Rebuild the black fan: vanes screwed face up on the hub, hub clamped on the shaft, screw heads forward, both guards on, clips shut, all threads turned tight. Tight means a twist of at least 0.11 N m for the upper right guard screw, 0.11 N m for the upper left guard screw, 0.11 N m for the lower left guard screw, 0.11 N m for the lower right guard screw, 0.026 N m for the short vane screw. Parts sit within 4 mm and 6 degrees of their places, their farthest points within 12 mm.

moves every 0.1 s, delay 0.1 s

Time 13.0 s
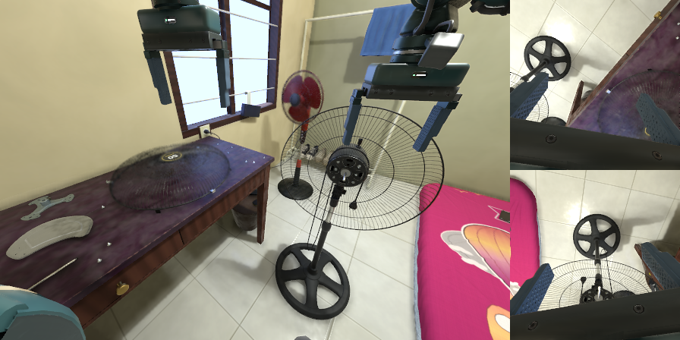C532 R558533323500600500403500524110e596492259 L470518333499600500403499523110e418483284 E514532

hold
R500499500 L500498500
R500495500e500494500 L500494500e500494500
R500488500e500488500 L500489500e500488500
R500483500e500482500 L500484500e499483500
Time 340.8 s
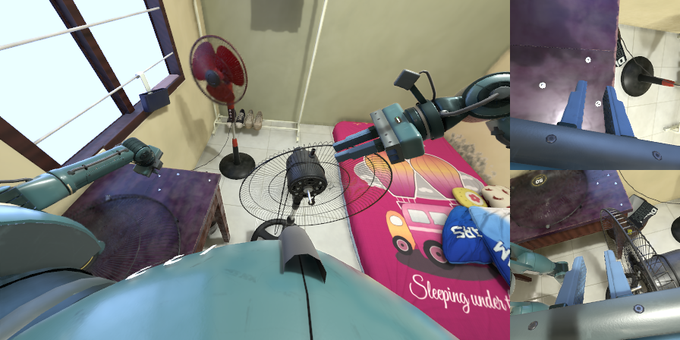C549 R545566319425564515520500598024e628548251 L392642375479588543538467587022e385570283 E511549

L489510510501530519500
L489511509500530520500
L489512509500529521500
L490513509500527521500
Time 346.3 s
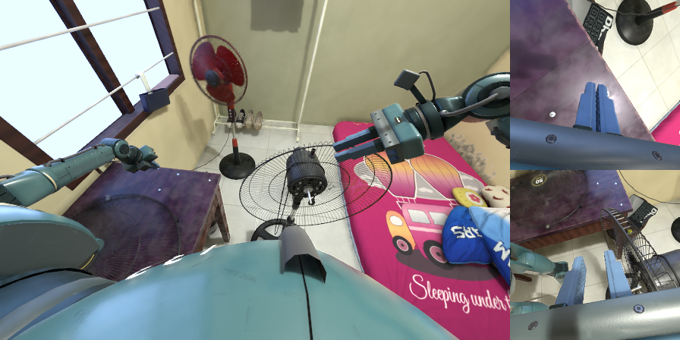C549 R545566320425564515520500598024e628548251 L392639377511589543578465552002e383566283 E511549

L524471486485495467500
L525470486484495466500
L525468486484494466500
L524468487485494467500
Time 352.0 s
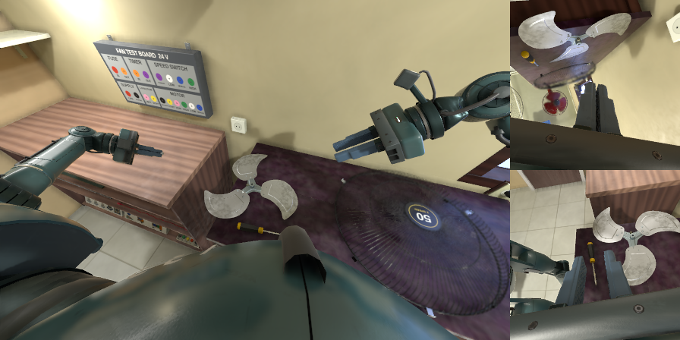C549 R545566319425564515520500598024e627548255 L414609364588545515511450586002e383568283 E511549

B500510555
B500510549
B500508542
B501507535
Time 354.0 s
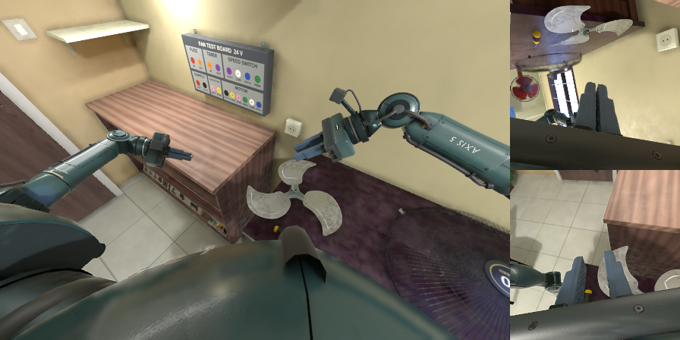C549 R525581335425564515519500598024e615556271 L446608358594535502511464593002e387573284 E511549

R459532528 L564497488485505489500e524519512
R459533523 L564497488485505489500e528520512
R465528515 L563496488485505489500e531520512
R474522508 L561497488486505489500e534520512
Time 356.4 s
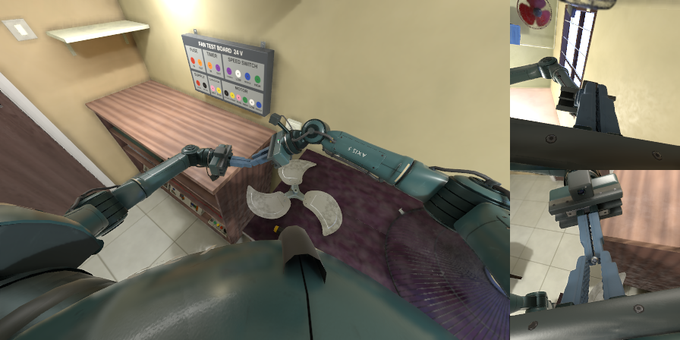C549 R498603350425564515520500598015e590566287 L497606349598500480520500598002e412589294 E511549

R497503500
R497503501
R497502501
R500500500 L500500500
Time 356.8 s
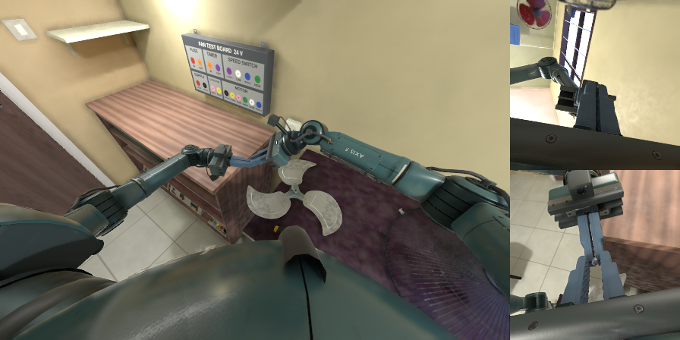C549 R497604350425564515520500598015e590567287 L497606349598500480520500598002e412589294 E511549

hold
hold
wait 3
R501499500
hold
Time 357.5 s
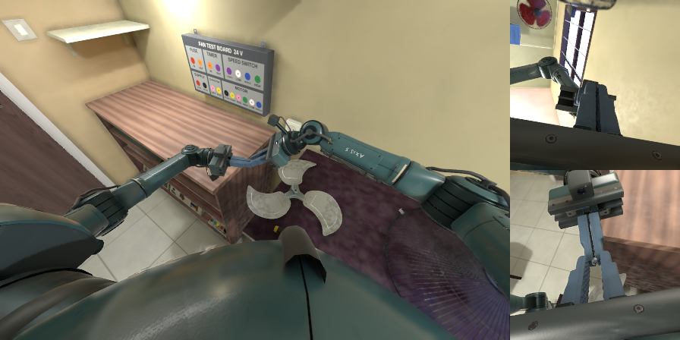C549 R497604350425564515520500598015e590567287 L497606349598500480520500598002e412589294 E511549

R501499500
hold
hold
R500500500500500500492
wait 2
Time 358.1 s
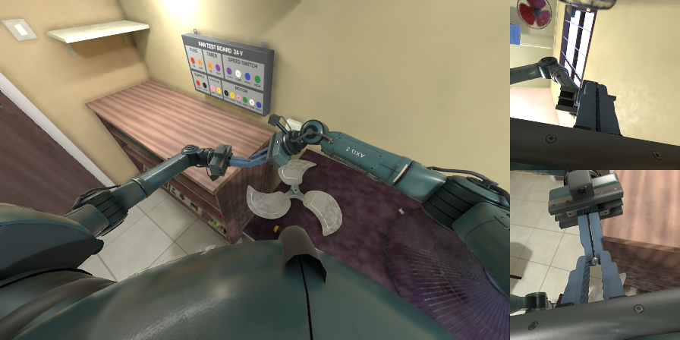C549 R498604350425564515520500598015e590567287 L497606349598500480520500598002e412589294 E511549

R500500500500500500497
hold
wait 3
L500500500500500500518
hold
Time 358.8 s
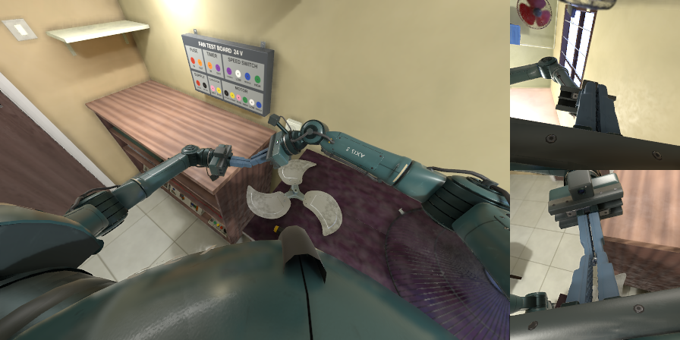C549 R498604350425564515520500598008e590567287 L497606349598500480520500598002e412589294 E511549

hold
hold
hold
hold
R508497499505496499500 L486500503
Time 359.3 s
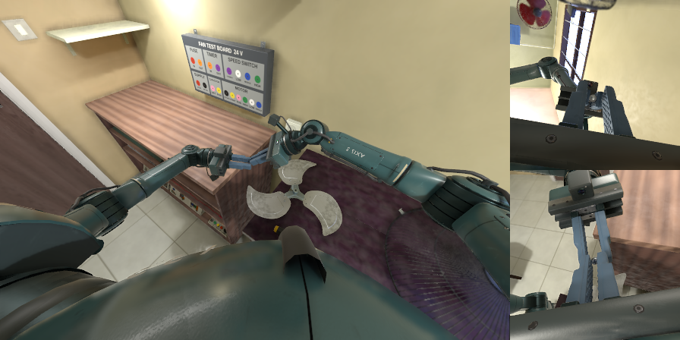C549 R498604350425564515520500598008e590567287 L497606349598500480520500598020e412589294 E511549

R517497497509492497500 L473500506502499501500
R524507496511486495500 L465501508509497504503
R526518495511481492500 L467503508517495507500
R527523496510478490500 L471504509525494510500
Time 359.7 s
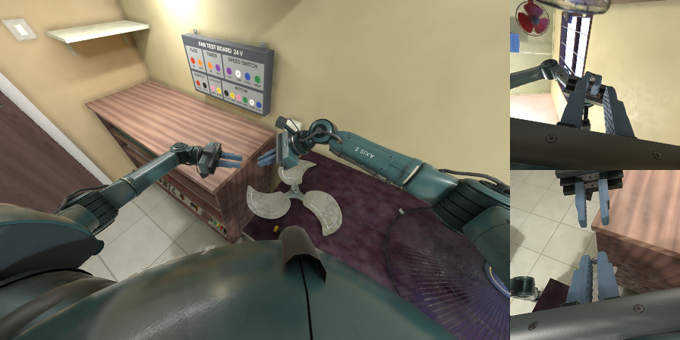C549 R505606349426567512504487599008e593566285 L486606352598505483517492598023e408587293 E511549

R526523496510477489500 L477504509529494513500e473486489
R526523495510477488500 L479504510531496515500e475483491
R527523495510477488500 L479504511531498517500
R527523496509476488500 L479504512531499518500
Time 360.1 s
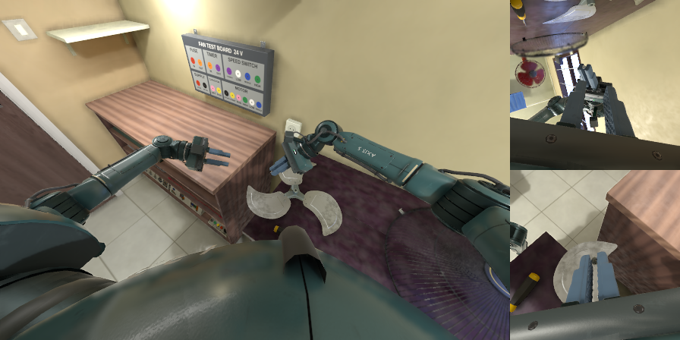C549 R517616347436577500469475592008e593567285 L476608355596528497516454587023e397582288 E511549

R527523496509477488500 L480504513530499519500
R527523497510477488500 L479503513529500520500
R528523497510477488500 L478502513528502520500
R528522498509477488500 L478502512526505521500
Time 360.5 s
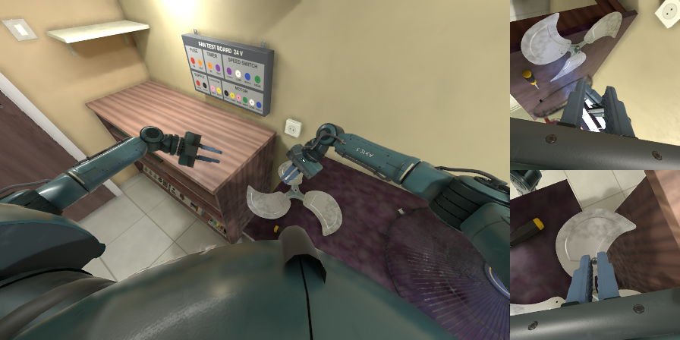C549 R528625345452588492436472572008e592566286 L467610361584551515533428561023e389576285 E511549

R528522498509477488500 L478503512525506523500
R528522498510477488500 L478503512523507524500
R528522498510477488500 L477502512521508526500e492483502
R528522498509477488500 L476502512519509527500e494484504
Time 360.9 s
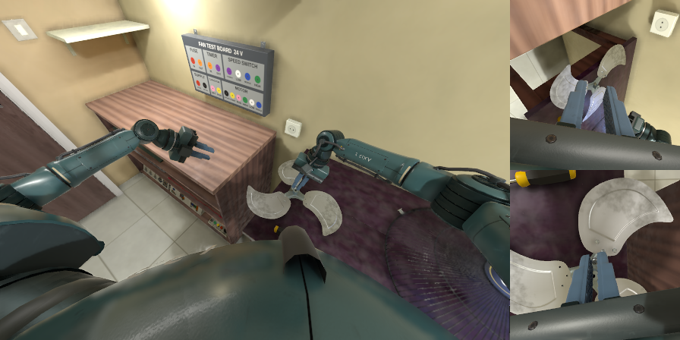C549 R539634344469595491414477546008e592565286 L459611365569567528558426533023e385570284 E511549

R528522499509477488500 L476502512518510528500
R527522499509477488500 L476502511518511529500
R524521499509477489500 L476501512518511530500
R517522499506477491500 L476500512518511530500
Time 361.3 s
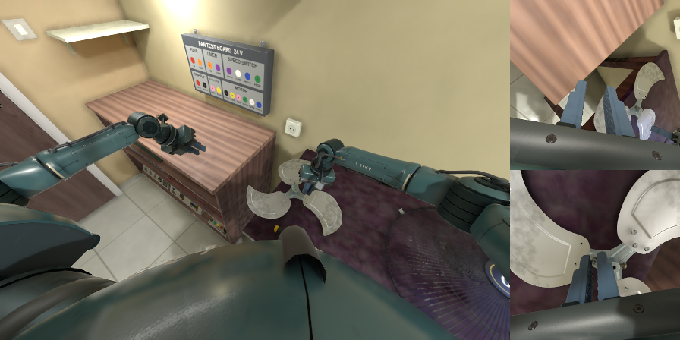C549 R552644344491600498401491507008e594565285 L447611371540581543590455501023e383564285 E511549

R509523500502477492500 L476499512517510528500
R503524500501482495500 L480499511514508523500
R500522500500488498500 L485500508511506518500
R501515500500494500500 L493499504506504510500
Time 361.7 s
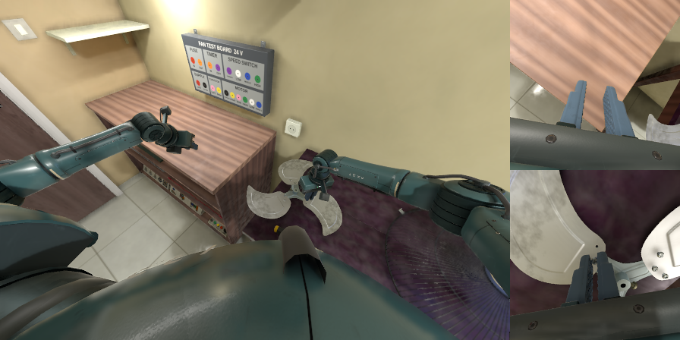C549 R555652343500600500402500480008e592567285 L439611375518580557598490483023e383562286 E511549

L498500501
hold
L500500500500499500500
hold
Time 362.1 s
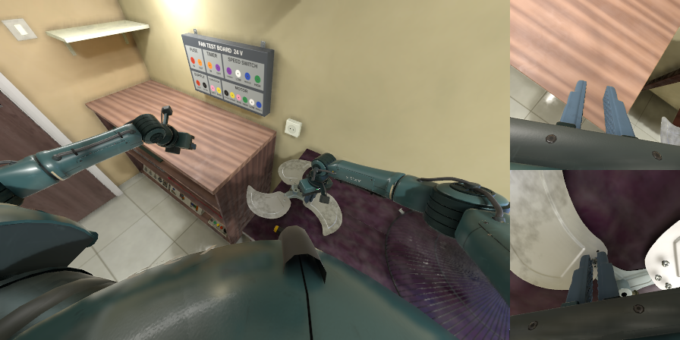C549 R555656343500600500403500474008e590569285 L437610376513579560598500480023e382562286 E511549

hold
R498504497
R496508495500500499500
R497507496
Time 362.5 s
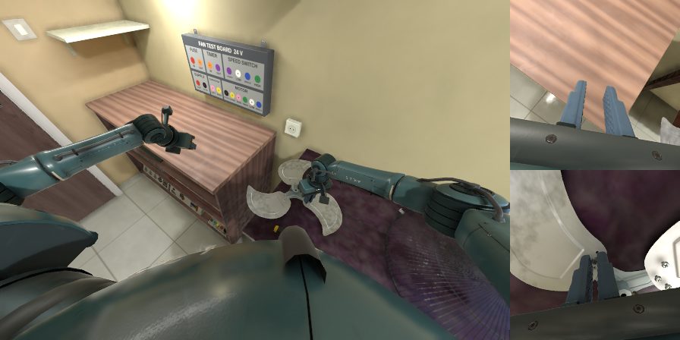C549 R555657343500600500403500474008e590569285 L437610376512579561598500480023e382562286 E511549

hold
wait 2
R499501500
R499503500
R500504500
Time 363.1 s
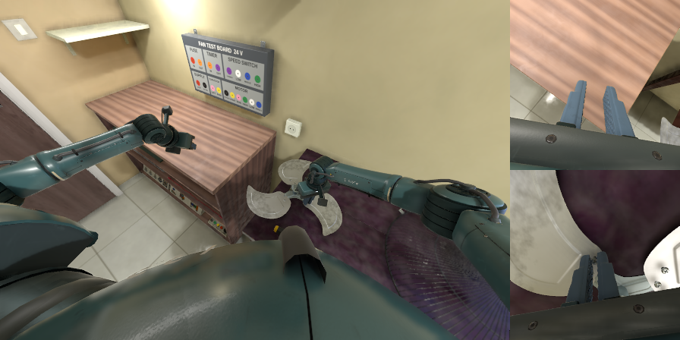C549 R554658342501600500403501474008e589570285 L437610376512579561598500480023e382562286 E511549

R500503500500504500500
R500503500500523500500
R500503500500543500500
R500503500500554500500
